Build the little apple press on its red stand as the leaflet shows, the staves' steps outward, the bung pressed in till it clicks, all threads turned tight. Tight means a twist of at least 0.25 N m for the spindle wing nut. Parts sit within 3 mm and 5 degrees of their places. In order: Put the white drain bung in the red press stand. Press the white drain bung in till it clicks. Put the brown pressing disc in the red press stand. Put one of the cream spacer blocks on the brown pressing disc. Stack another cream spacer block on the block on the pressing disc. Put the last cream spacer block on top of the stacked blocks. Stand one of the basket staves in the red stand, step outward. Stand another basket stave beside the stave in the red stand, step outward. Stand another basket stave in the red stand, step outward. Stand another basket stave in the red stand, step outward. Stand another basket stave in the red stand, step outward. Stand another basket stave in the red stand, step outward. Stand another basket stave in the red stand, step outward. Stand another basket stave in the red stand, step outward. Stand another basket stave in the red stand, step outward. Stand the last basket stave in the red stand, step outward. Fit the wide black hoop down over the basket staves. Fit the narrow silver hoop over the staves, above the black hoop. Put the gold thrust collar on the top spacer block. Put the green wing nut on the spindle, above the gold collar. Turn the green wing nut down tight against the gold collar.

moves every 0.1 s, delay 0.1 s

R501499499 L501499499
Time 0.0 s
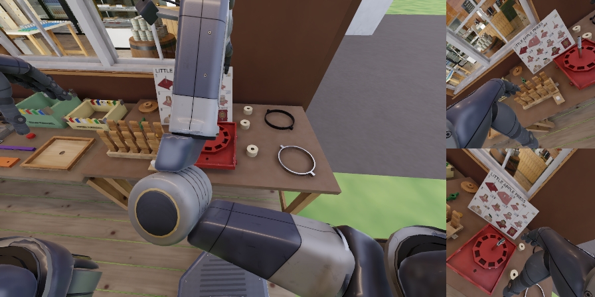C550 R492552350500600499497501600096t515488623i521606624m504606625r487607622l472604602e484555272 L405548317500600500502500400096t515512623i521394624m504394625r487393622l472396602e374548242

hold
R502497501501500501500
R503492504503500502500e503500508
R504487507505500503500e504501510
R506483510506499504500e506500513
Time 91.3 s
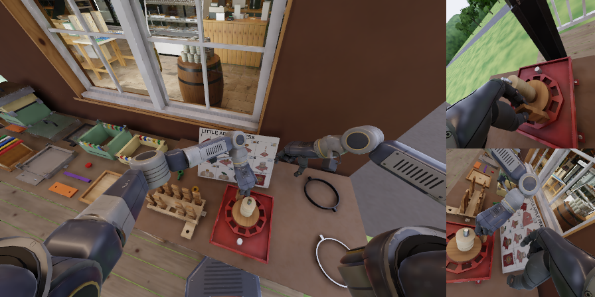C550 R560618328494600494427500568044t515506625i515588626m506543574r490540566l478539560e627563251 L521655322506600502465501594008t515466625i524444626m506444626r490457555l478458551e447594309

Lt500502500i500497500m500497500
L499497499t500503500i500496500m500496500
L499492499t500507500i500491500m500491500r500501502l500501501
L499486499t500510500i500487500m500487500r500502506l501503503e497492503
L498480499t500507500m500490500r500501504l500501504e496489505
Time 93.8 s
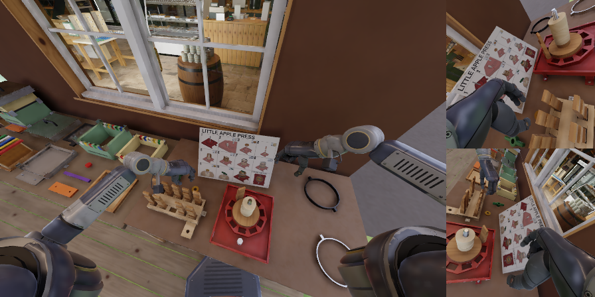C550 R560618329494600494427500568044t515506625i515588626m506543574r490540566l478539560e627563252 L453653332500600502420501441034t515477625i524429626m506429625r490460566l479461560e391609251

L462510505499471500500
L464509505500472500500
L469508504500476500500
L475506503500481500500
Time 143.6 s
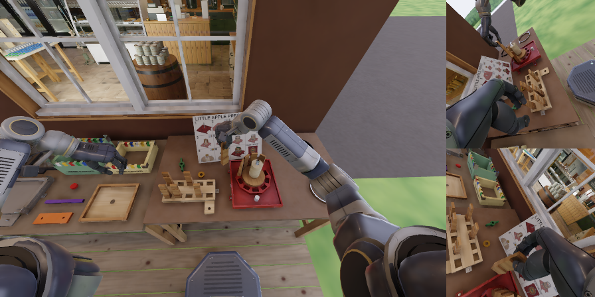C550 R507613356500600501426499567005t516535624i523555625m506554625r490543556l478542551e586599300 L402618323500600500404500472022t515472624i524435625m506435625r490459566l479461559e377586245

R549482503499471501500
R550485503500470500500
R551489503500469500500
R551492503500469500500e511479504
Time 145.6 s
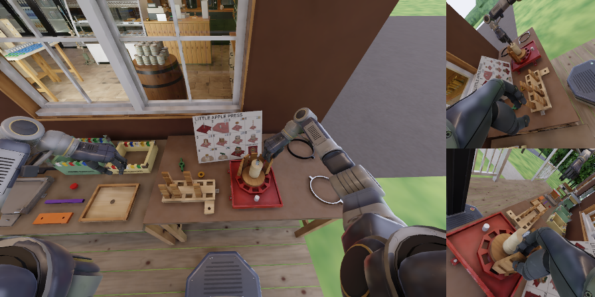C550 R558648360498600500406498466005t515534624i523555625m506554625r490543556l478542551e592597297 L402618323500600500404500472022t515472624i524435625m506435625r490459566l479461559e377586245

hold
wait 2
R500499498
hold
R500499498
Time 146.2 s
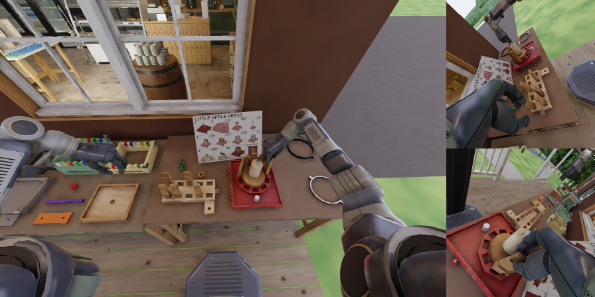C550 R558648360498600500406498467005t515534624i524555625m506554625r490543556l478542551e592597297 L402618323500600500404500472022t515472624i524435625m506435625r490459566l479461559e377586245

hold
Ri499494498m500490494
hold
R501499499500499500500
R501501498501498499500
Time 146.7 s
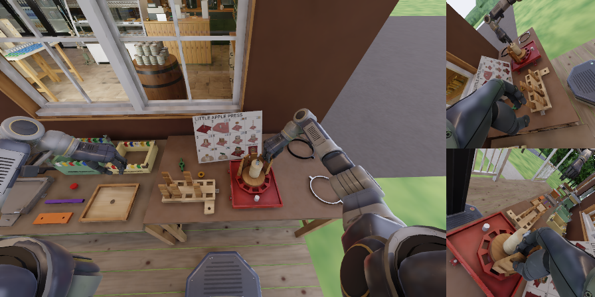C550 R558648360498600500406498466005t515534624i524555625m507554625r490543556l478542551e592597297 L402618323500600500404500472022t515472624i524435625m506435625r490459566l479461559e377586245

R500502498502497499500
R500503498503497499500
R500503498503497499500
R501503498
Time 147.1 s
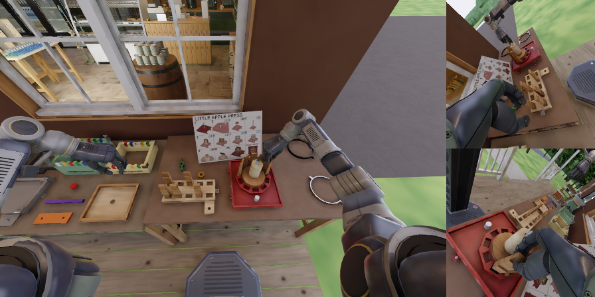C550 R558649359500600503408501462005t515534624i524555625m507554625r490543556l478542551e592597297 L402618323500600500404500472022t515472624i524435625m506435625r490459566l479461559e377586245

R501503499
R501504499
R500505499
R500506499500500499500
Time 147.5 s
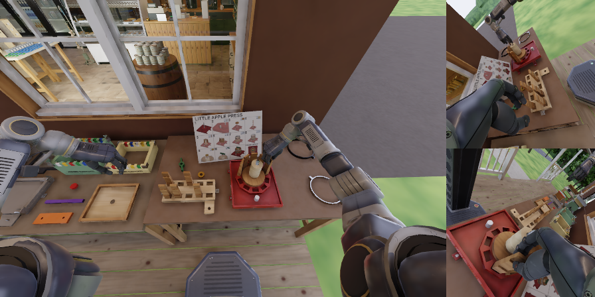C550 R558651360499600504408501461005t515535624i524555625m507554624r490543556l478542551e592598297 L402618323500600500404500472022t515472624i524435625m506435625r490459566l479461559e377586245

R501507499
R501500499500500500500
Rt501516495i499495498m498489495
R502500500
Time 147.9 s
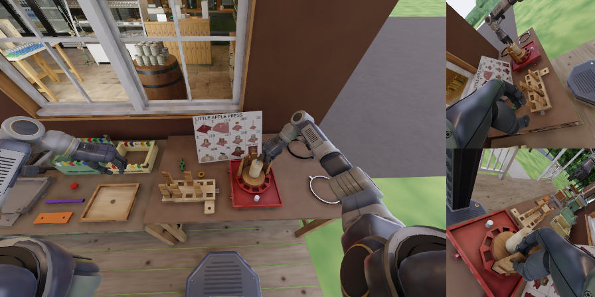C550 R558651360500600504408501461005t515534624i524555625m507554624r490543556l478542551e592598297 L402618323500600500404500472022t515472624i524435625m506435625r490459566l479461559e377586246

hold
hold
hold
R501500498
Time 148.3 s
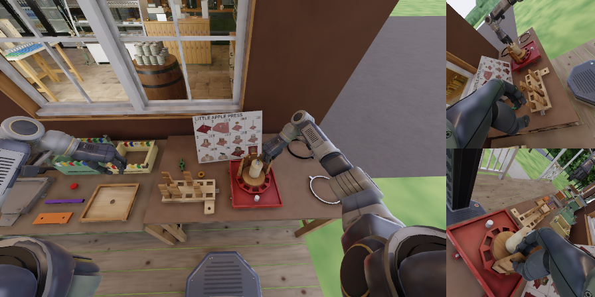C550 R558650360500600504408501461005t515534624i524555625m506553625r490543556l478542551e592598297 L402618323500600500404500472022t515472624i524435625m506435625r490459566l479461559e377586245

R501499498
R501497499
R500495499
R500494499500500500500
hold
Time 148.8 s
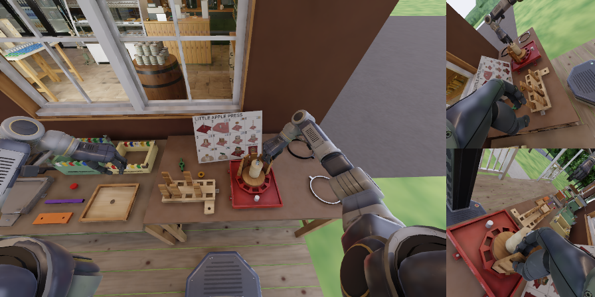C550 R558649359500600504408501461005t515534624i524555625m506553625r490543556l478542551e592598296 L402618323500600500404500472022t515472624i524435625m506435625r490459566l479461559e377586245

hold
hold
hold
R500500499500498499500
R500501498
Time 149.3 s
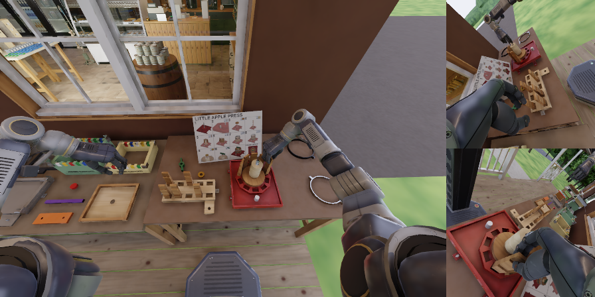C550 R558649359500600503408502461005t515534624i524555625m506553625r490543556l478542551e592597297 L402618323500600500404500472022t515472624i524435625m506435625r490459566l479461559e377586245

R500502498500498499500
R501503499
R501504499
R501504498
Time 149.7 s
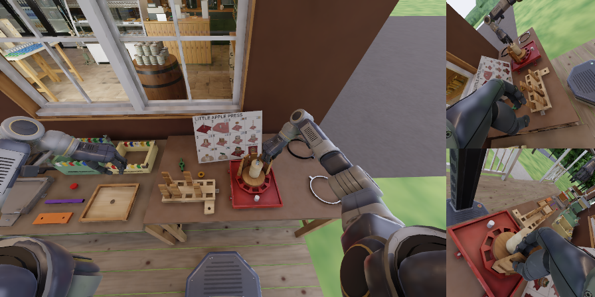C550 R558650360501600503409503459005t515534624i524555625m506553625r490543556l478542551e591597297 L402618323500600500404500472022t515472624i524435625m506435625r490459566l479461559e377586245

R500505498
R500505499
R500504499
R501504499
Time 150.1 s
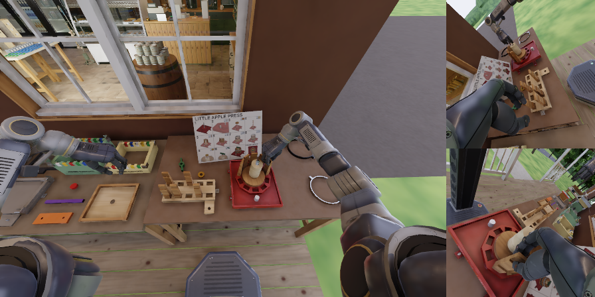C550 R558653359501600503409503459005t515534624i524555625m506553625r490543556l478542551e590598297 L402618323500600500404500472022t515472624i524435625m506435625r490459566l479461559e377586245

R501505499
R500504499
R500503498
hold
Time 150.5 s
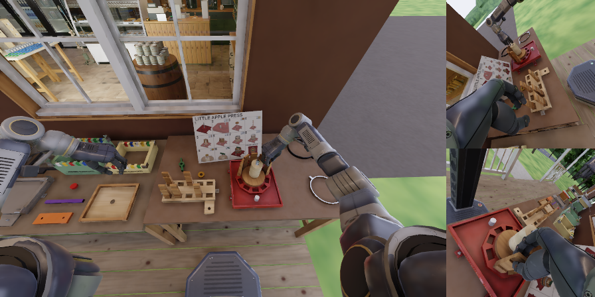C550 R558654360501600503409503459005t515534624i524555625m506553625r490543556l478542551e590598297 L402618323500600500404500472022t515472624i524435625m506435625r490459566l479461559e377586245

R500499499
R500499499
hold
hold
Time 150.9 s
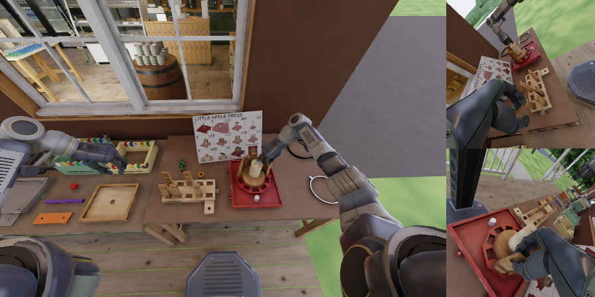C550 R558655359501600503409502459005t516534624i524555625m506553625r490543556l478542551e590598297 L402618323500600500404500472022t515472624i524435625m506435625r490459566l479461559e377586245

hold
hold
hold
hold
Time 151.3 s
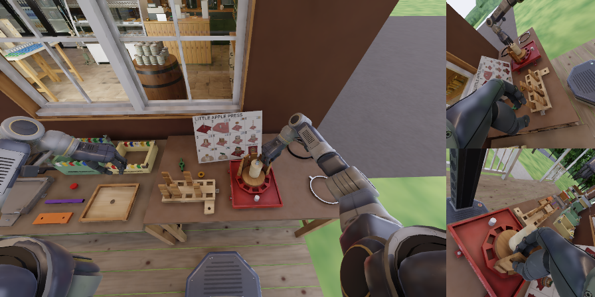C550 R558655359501600503409503459005t516534624i524555625m506553625r490543556l478542551e590598297 L402618323500600500404500472022t515472624i524435625m506435625r490459566l479461559e377586245

hold
Rt500511497i499497499m499494497
R500500498t500502500i500499500m500499500
Rt500499500i500501500m500501500
Rt500498500i500503500m500503500
R500497499t500497500i500504500m500504500
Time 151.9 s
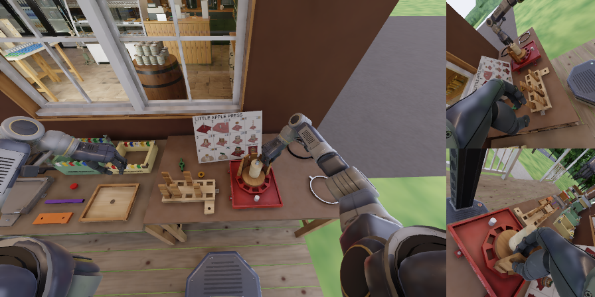C550 R558655359501600503409503459008t516531625i524556625m506554625r490543556l478542551e590599297 L402618323500600500404500472022t515472624i524435625m506435625r490459566l479461559e377586245

R500492499t500495499i500507500m500510500r500499501l500499501
R500486499t500490499i500512500m500517500r500499502l500499504
R501479499t500493500m500513500r500498506l500499503
R500470499i500507500m500509500r500499504l501499505
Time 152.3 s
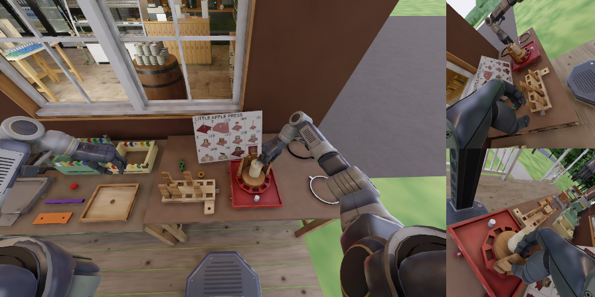C550 R558650359501600503409503459027t515524624i524566625m506567625r490542557l478541553e591597297 L402618323500600500404500472022t515472624i524435625m506435625r490459566l479461559e377586245

R500464498500501500500m500503500r500499507l501499504
R496463497500504500500t500501500m500500501r500499505l501499504
R489466496500507500500m500499500r500499503e506493499
R480476493500512500500m500499500r500500502
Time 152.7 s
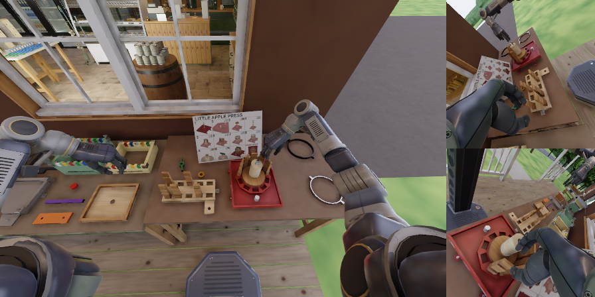C550 R556635359502600504407503463034t515522624i524570625m506572625r490540565l479539559e594594297 L402618323500600500404500472022t515472624i524435625m506435625r490459566l479461559e377586245

R472487491499518500500l500500501
R463500488499523500500
R457508486500528501500
R453513485500530501500e494529480
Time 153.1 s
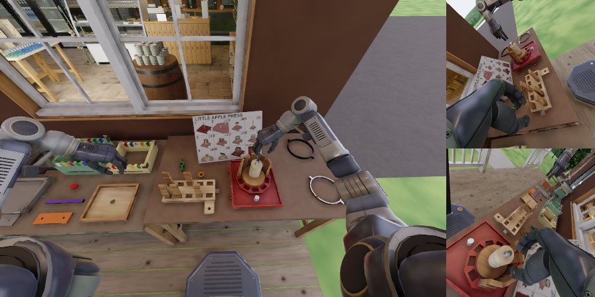C550 R542632355503600502400503492033t515523624i524571625m506571625r490540566l479539560e593603291 L402618323500600500404500472022t515472624i524435625m506435625r490459566l479461559e377586245

R451515485500531501500e490526483
R451515485500531501500
R451515484500531501500
R451516484499531501500
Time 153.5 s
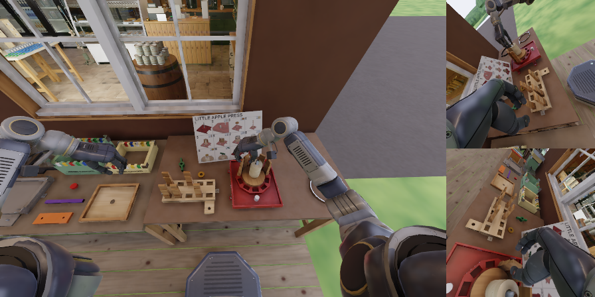C550 R520638349503600501408502538033t515523624i524571625m506571625r490541566l479539560e587615284 L402618323500600500404500472022t515472624i524435625m506435625r490459566l479461559e377586245

R451515485500531501500
R452515485501532501500
R453515485500532501500
R453516485500532500500
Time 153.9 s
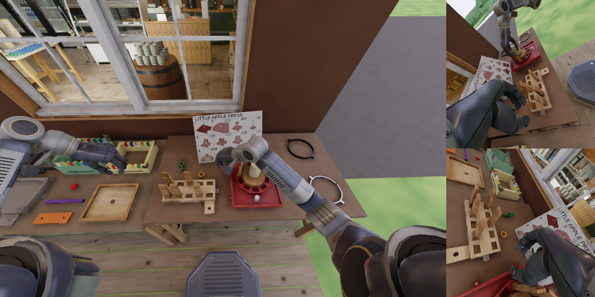C550 R498645342501600500436501577033t515523624i524571625m506571625r490541566l479539560e573622283 L402618323500600500404500472022t515472624i524435625m506435625r490459566l479461559e377586246

R454516486501531500500e458501514
R457518487501529500500e458497514
R462518489501526500500e458495512
R470517490501521501500e464495508
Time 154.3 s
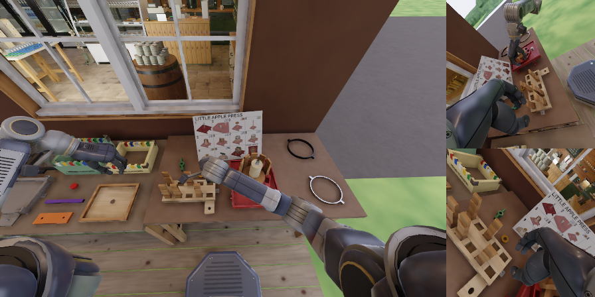C550 R478653336501600499476501597033t515523624i524571625m506571625r490541566l479539560e554622288 L402618323500600500404500472022t515472624i524435625m506435625r490459566l479461559e378586246

R478514492501515501500
R488512495500509501500
R495509497500505500500
R499504499
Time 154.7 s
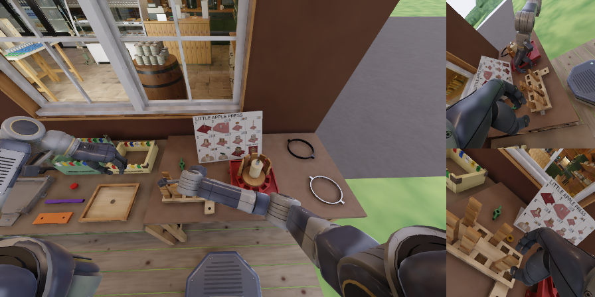C550 R469660334500600500496500600033t515523624i524571625m506571625r490541566l479539560e546621289 L402618323500600500404500472022t515472624i524435625m506435625r490459566l479461559e378586246

hold
hold
hold
R501504499t500505500i500496500m500495500
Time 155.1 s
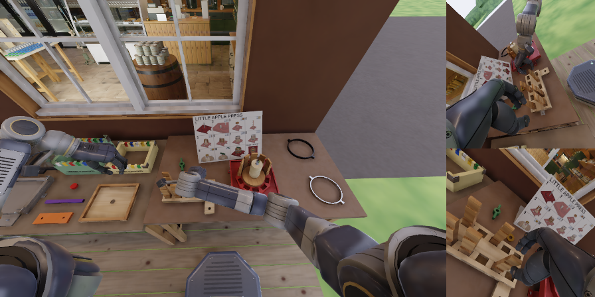C550 R468660334501600500497500600033t515523624i524571625m506571625r490541566l479539560e546620289 L402618323500600500404500472022t515472624i524435625m506435625r490459566l479461559e378586246

R502510500500501501500
R502513500t500505500i500496500m500495500
R502514500t500504500i500496500m500495500
R501512500t499504500i500496500m500495500
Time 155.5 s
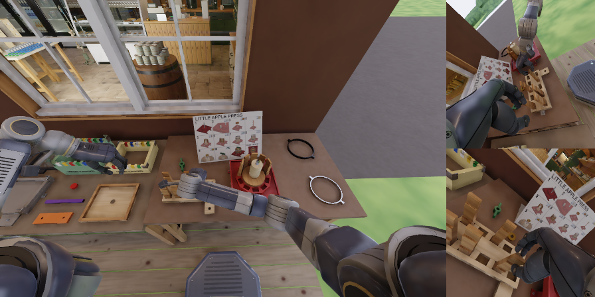C550 R469666335500600500498500600022t516529624i524566625m506565625r490541566l479539560e546622287 L402618323500600500404500472022t515472624i524435625m506435625r490459566l479461559e378586246

R501508499t499504500i500496500m500495500
R501504499t500504500i500496500m500495500
Rt500504500i500496500m500495500
Rt500504500i500496500m500495500
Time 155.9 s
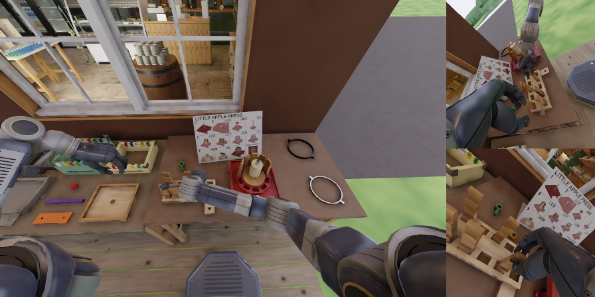C550 R469668335500600500498500600011t515534624i524560625m506558625r490541566l479539560e546622287 L402618323500600500404500472022t515472624i524435625m506435625r490459566l479461559e378586246

Rt500504500i500496500m500495500
Rt500500499i499496501m500500499
Rt500500499i499495500
Rt500506498i499499499m500497498
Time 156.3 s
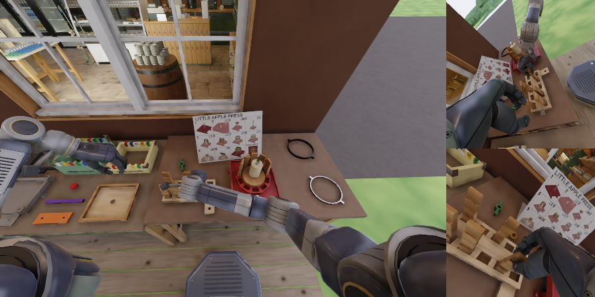C550 R469668335500600500498500600009t515533624i524556626m506557625r490541566l479539560e546622287 L402618323500600500404500472022t515472624i524435625m506435625r490459566l479461559e378586246

Rt501514497i499497498m500493498r500500498l500500498
Rt502520494i499495497m499490497r500500497l501500497
Rt502519494i499492497m499490496
Rr500500497l501501497
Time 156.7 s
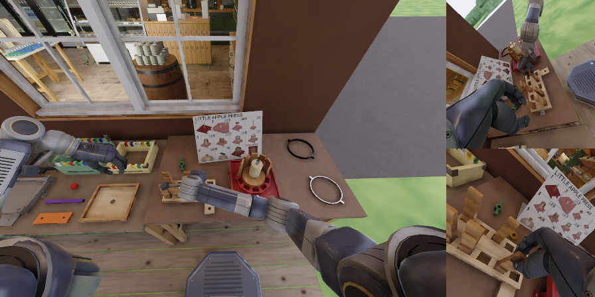C550 R469668335500600500498500600005t515536624i524557625m506556626r490540564l479539557e546622287 L402618323500600500404500472022t515472624i524435625m506435625r490459566l479461559e378586246

Rr500500497
R501500499r500500497l500500498
Rr500500497l500500498
R502500499
Rr500501497l500501498
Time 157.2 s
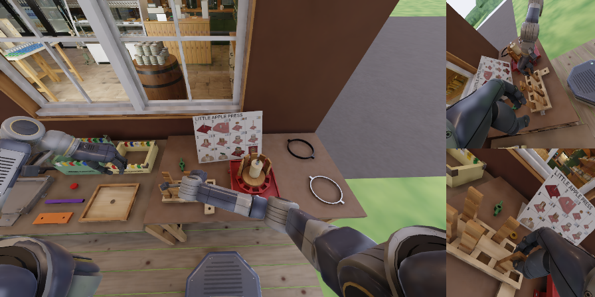C550 R469668335500600500498500600005t515537624i524557625m506556626r490540560l479540554e546622287 L402618323500600500404500472022t515472624i524435625m506435625r490459566l479461559e378586246

hold
hold
R501497499m500490495r499501498l500501499
R501493499
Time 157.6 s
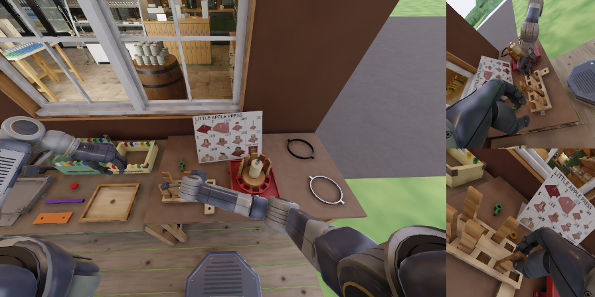C550 R469668335500600500498500600005t515537624i524557625m506556626r490541557l479541552e546622287 L402618323500600500404500472022t515472624i524435625m506435625r490459566l479461559e378586246

R501486500
R501479500
R501470499
R502464498e497490512
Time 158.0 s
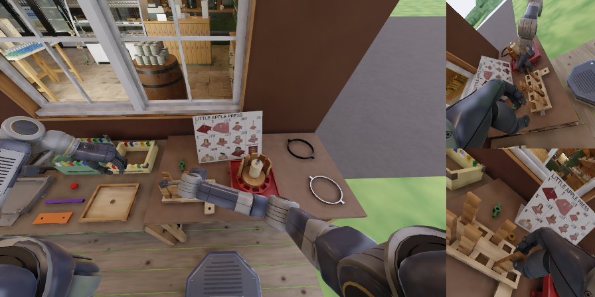C550 R469661335500600500498500600005t516536624i524557625m507556625r490542556l478542551e546621288 L402618323500600500404500472022t515472624i524435625m506435625r490459566l479461559e378586246

R505461496500498500500e501491512
R511461493500496499500e505494508
R519466487500493500500e513500502
R526473482500490500500
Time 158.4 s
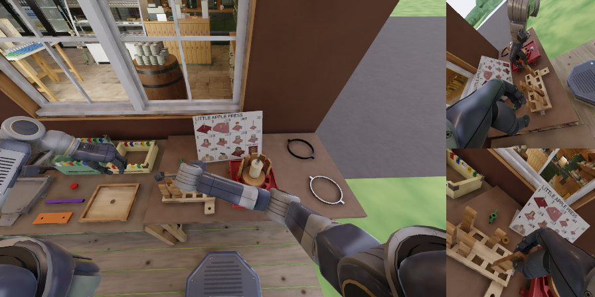C550 R472644333500600500493500600005t516536624i524557625m507556625r490542556l478542551e549619291 L402618323500600500404500472022t515472624i524435625m506435625r490459566l479461559e378586245

R534481476500487500500
R540487473500484500500t500517494m498489495r500501499l500500499
R543490471500483500500e538517466
R544491471500483500500e535516459
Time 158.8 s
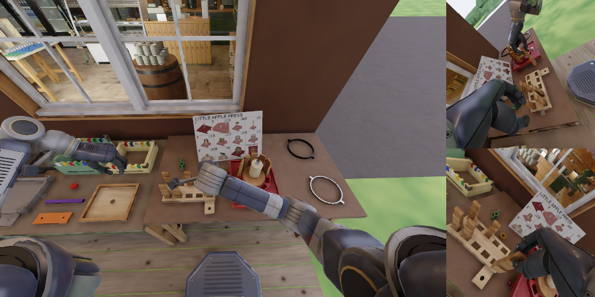C550 R488636322500600501472499596005t515536624i524557625m507556626r490542556l478542551e564626280 L402618323500600500404500472022t515472624i524435625m506435625r490459566l479461559e378586245

R544492471500483500500e523520443
R543493473500482500500e499523425
R542493482500483500500e478519426
R541494492500483500500e473509448
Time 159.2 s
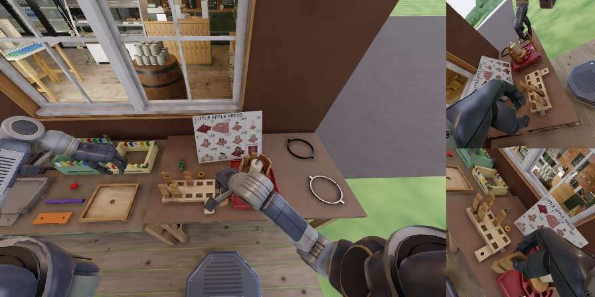C550 R507633311499600501448499585005t515536624i524557625m506555626r490543555l478542551e565635250 L402618323500600500404500472022t515472624i524435625m506435625r490459566l479461559e377586246

R540497505500483500500e497501483
R540500517500484499500e526495511
R541502527500484499500e544490525
R540502533500484500500e547485529
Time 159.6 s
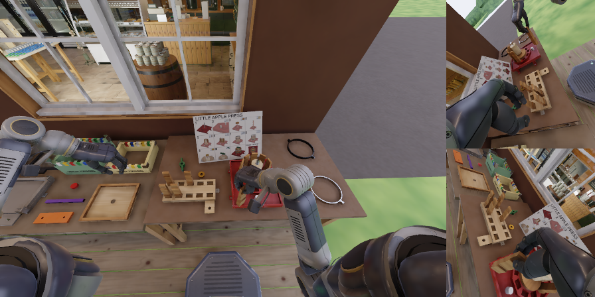C550 R525632315500600501428499570005t515536624i524557625m506555626r490543555l478542551e573633251 L402618324500600500404500472022t515472624i524435625m506435625r490459566l479461559e378586246

R538501535500485501500e542482529
R537500535500485501500e536479528
R536500535500485501500e532478528
R536502535501485500500
